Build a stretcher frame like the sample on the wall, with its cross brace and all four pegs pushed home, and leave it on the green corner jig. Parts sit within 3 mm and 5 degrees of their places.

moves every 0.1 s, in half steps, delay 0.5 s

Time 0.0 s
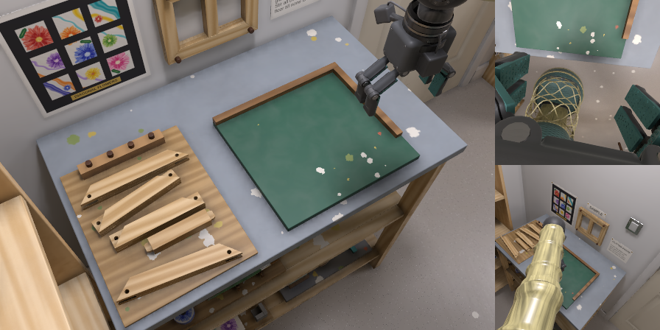C556 R562651384500600500593500536112e672566342

hold
B503500505
B510500518
R496502502 B520501535
B529501550
R493504502 B534502558
R498498499 B538502566
R497498497 B538502566
B536502562
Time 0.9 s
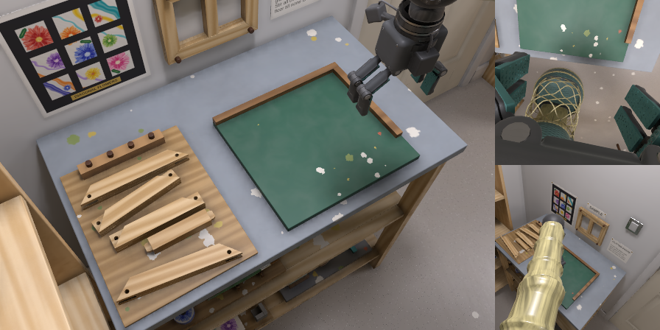C556 R556650384500600500592500539112e669566345

B531502552
B523501539
R503498500 B513501521
hold
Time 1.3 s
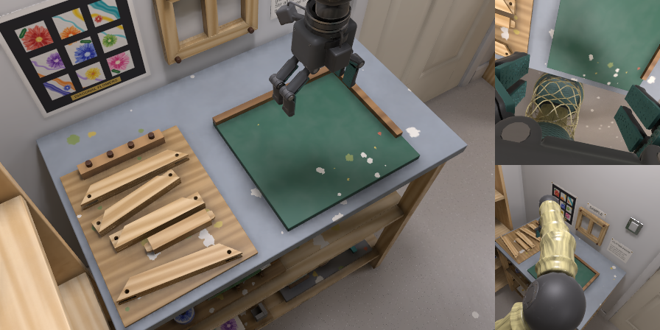C556 R522651386500600500583500555112e642566366

R506498499
hold
R500500500
hold
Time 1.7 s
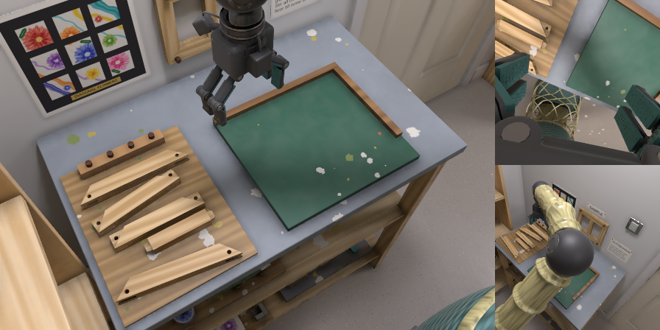C556 R496651382501600500575499566112e615566381

hold
R491508492500492500460
R476520486500480500460
R452538474500462500460
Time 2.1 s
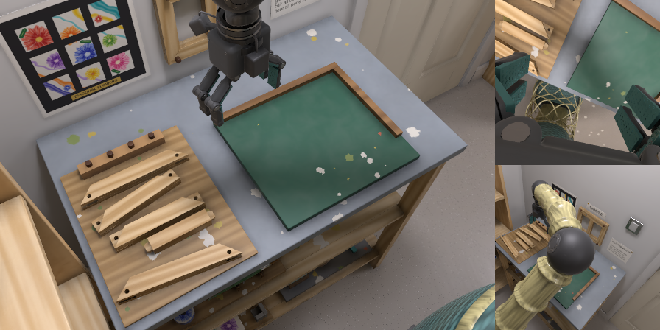C556 R496651383500600500575500567112e613566382

R433554462500446500460e428536529
R420566453500436500474e411546534
R412572450499430502500e401552530
R409574447499426502500e396556524
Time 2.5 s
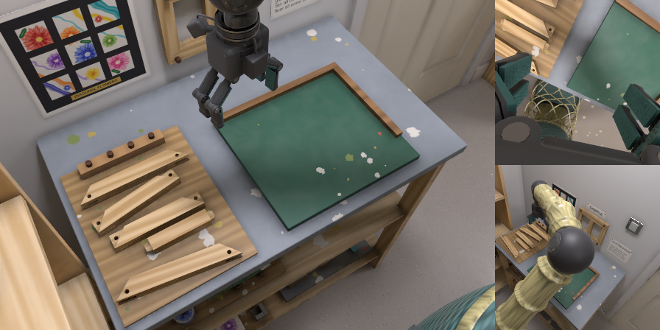C556 R495652382500600500572500570100e612566383

R409576447499424502500e394562520
R409574447500426503500e396566514
R411574448500426503500e397570509
R418570452500432503500e407568504
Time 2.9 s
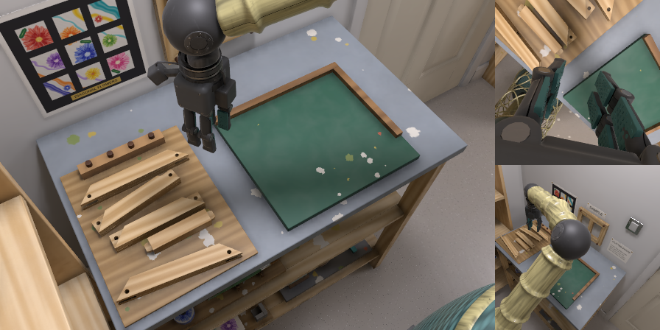C556 R480664373501600500537500593042e597573388

R429564458500440503500e418564500
R456550475502464501500
R480536489500484500500
R495518496
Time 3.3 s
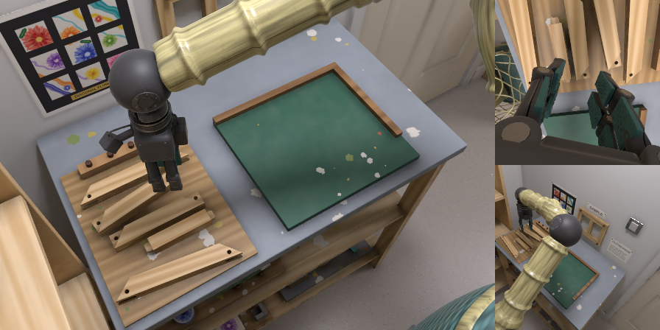C556 R460680362500600500482500598042e574586391

hold
R502500501
hold
R500500500
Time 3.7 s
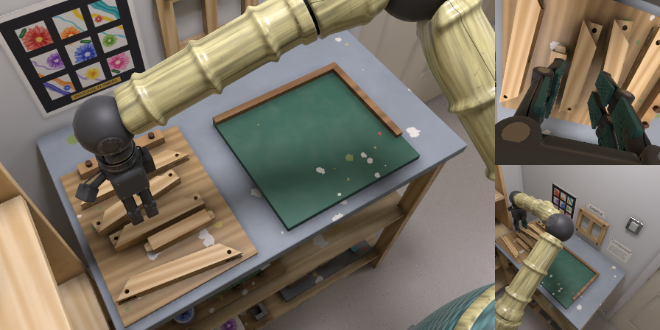C556 R448693354501600501448500585042e557599391

hold
R498502499
R491512495500500503500
R481526492
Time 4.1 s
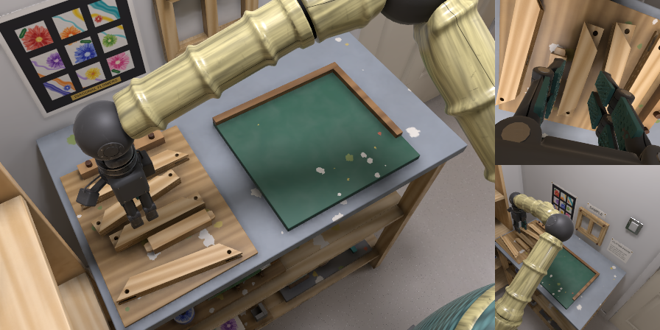C556 R448694354500600500447500585042e556600391

R472542487e465528492
R464554484e456536490
R464560484e455536489
R472556487e462532490
R486548491
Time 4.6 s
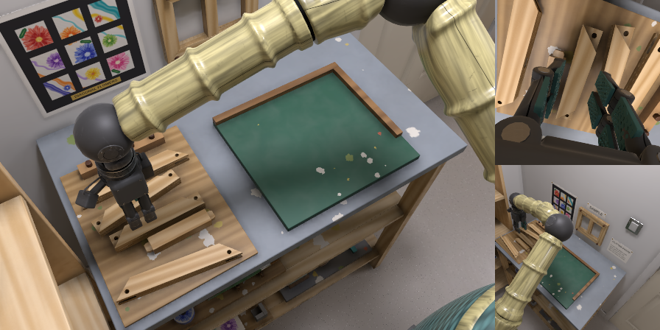C556 R446696353499600500447500585042e555600391

R497536497
R500518500
hold
hold
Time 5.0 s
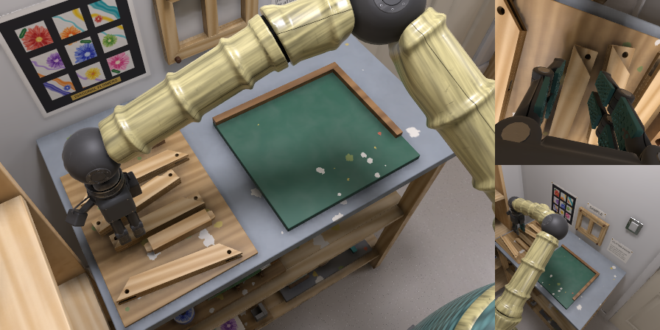C556 R439708350500600500447500585042e546607389

R500498500500500500460
R500498500500500500460
R500500500500500500462
hold
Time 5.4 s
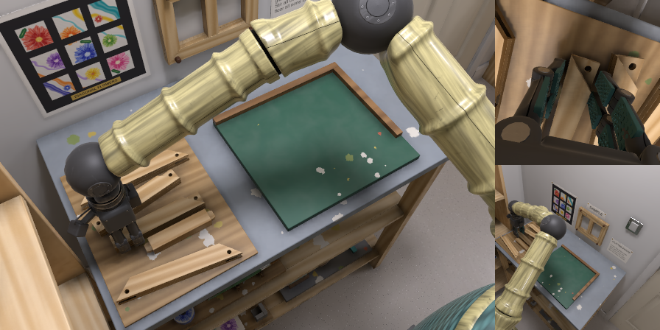C556 R438714350499600500447500585042e543611388

hold
hold
hold
hold
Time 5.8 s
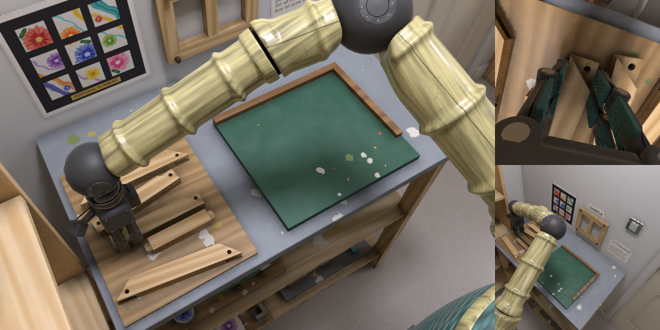C556 R438714350499600500447500585035e543611388

R500484500
R503464500
R510434503500498500500e523474503
R522418510500494500500e538468510
R554432531500482500500e563468533
R586460549500470497500e587478555
R605484561498464499500e600490568
R611498564500464497500e606500570
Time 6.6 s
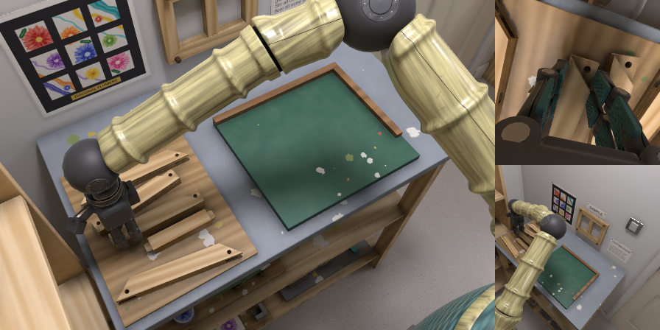C556 R438711350499600500447500585035e544609388

R613504563501462498500e608504567
R615504565501460498500e613508563
R613504563500462497500e613514558
R613504563500462497500e617518553
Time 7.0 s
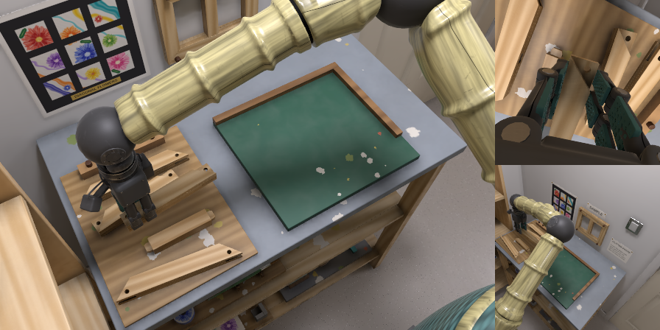C556 R449697356499600500437499577035e557603395

R612504562501462498500e620522546
R613502563501462498500e622526540
R612504565501462498500e623530535
R612504565501462498500e627536531
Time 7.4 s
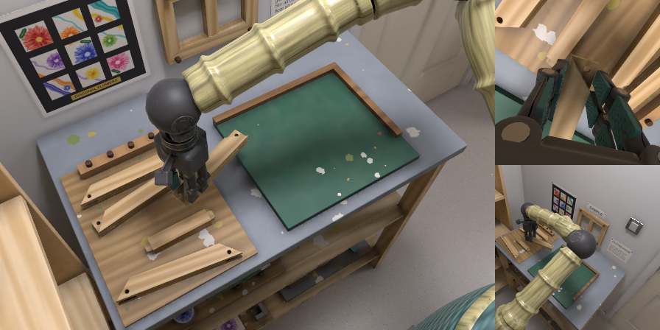C556 R473697370498600500418499557035e581603410

R613504563500462497500e629540522
R613504563500462497500e630542515
R613504563501462498500e630546508
R613504563501462498500e628550501
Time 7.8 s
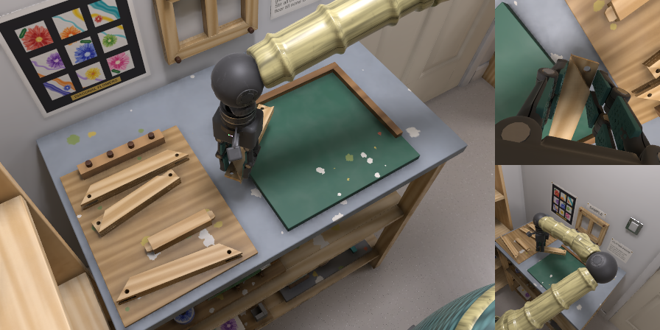C556 R497698384498600500405499531035e608608420

R613504563501460498500e629556494
R614502566501460498500e627560487
R613504563501462498500e624562480
R610504561501464498500e615566475
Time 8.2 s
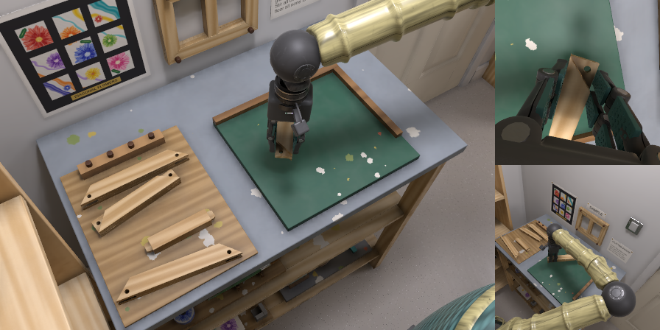C556 R521698398499600499400499503035e636616426

R604508559503464497500e602564472
R588514550503470497500e583558474
R554522531501480498500
R523528513
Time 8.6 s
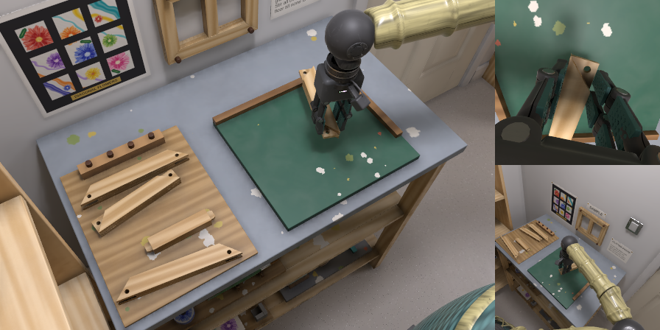C556 R545699412498600499403498474035e665629425

R505520504
R500508500
hold
hold
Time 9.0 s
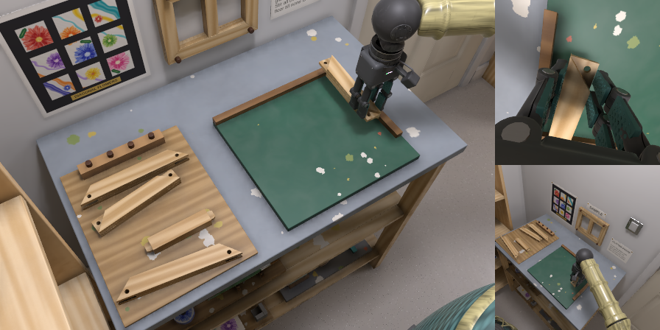C556 R567701424499600500413499451035e688643419

hold
hold
hold
R498498499
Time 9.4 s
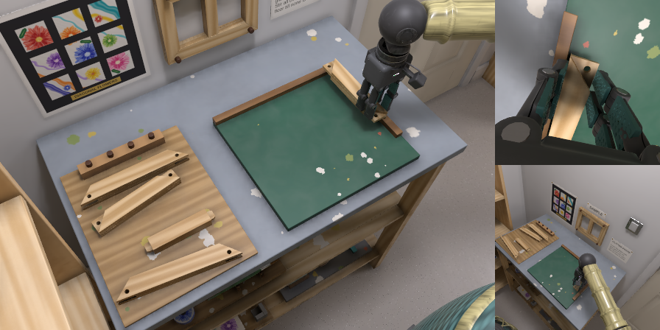C556 R570705426499600500415499448035e691646419

hold
R498498499
R498498499
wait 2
R501512493501498498500
R501528486
R500536490
R500534497
R501522506
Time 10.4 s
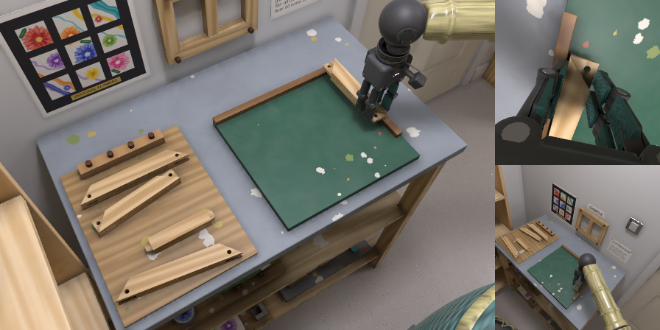C556 R570705426499600500415499448035e691645419

R501506511
R502504517
R502504517
R501504511
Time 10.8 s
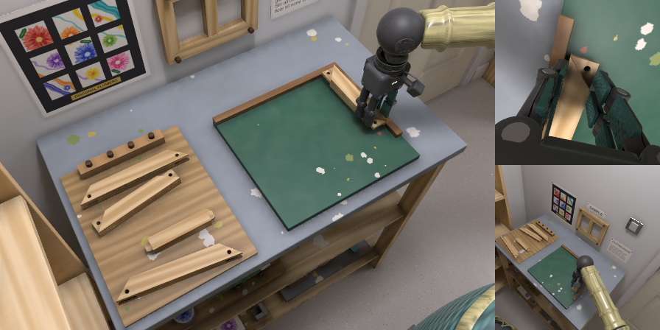C556 R570710424500600500415500447035e690646419

hold
hold
R499502504
R499500502500502500512
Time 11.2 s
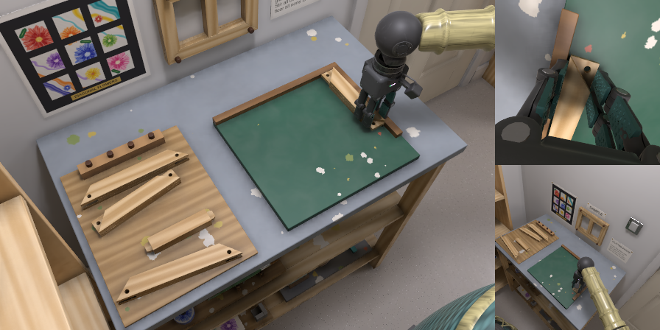C556 R570712426500600500415500447035e690647419

hold
hold
hold
hold
hold
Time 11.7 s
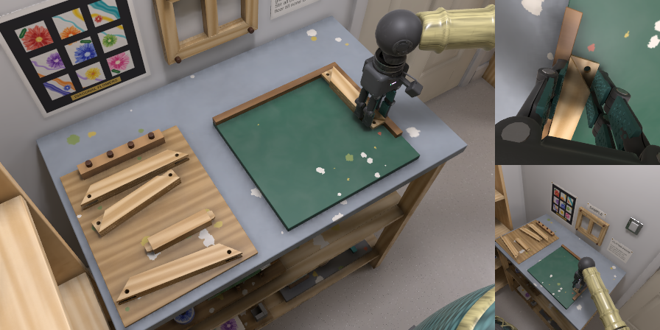C556 R571712427500600500416500446035e690647419

R500484500
R497464497
R479440491500506500500
R456428485500514500500e457456512
R419448476501526498500e421440524
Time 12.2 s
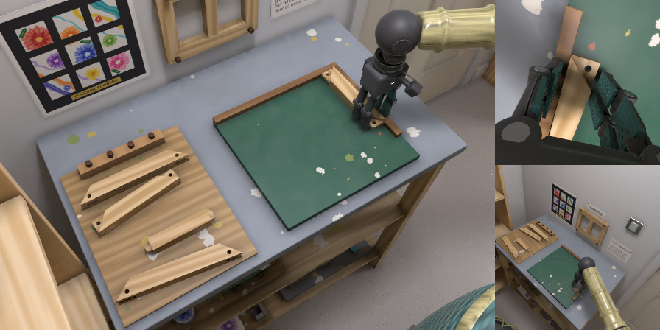C556 R571712427500600500415500447047e690647419

R388480466501536498500e388430533
R374500462498540499500e371432532
R374502462499540502500e367440524
R375502461499540502500e368446517
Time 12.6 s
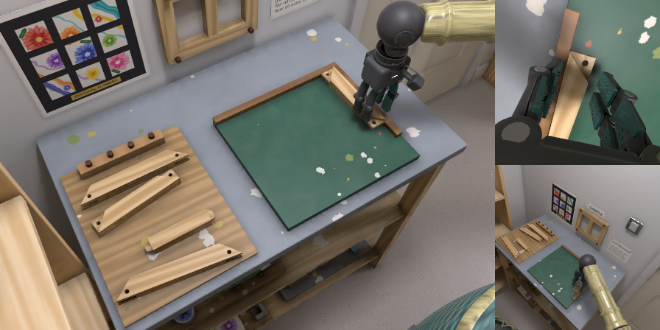C556 R569705427500600500414500449047e689644419

R373502459502542501500e365452511
R373504459502542501500e365458504
R373504459500540503500e366464497
R372502461500540503500e367470490
